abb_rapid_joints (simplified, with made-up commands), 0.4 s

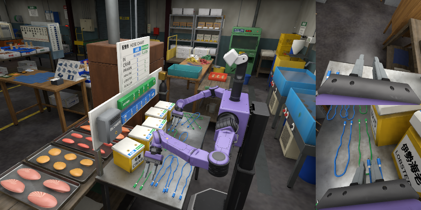R joints 66 63 92 102 107 56 -92, 483 -153 58, 4 74 -68, 100 2 8, 19. L joints 147 96 29 115 -88 -128 -26, 405 570 160, 0 64 -77, 100 0 0, 28. Torso joints 796. Base. Camera 104 1255 929, 32 -84 -43, -93 -37 3
T_ROB_R: MoveAbsJ [66.2,63.2,92.5,101.9,107.0,55.8,-91.9], v10, fine, tool0;
T_ROB_R: g_MoveTo 18.9;
T_ROB_L: MoveAbsJ [147.1,95.7,28.6,115.1,-87.9,-128.1,-25.7], v10, fine, tool0;
T_ROB_L: g_MoveTo 28.2;
Set_torso [795.5];
Set_base [0.0,0.0,0.0];

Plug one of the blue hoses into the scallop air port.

T_ROB_R: MoveAbsJ [64.1,61.3,90.3,103.8,101.9,45.4,-87.3], v80, fine, tool0;
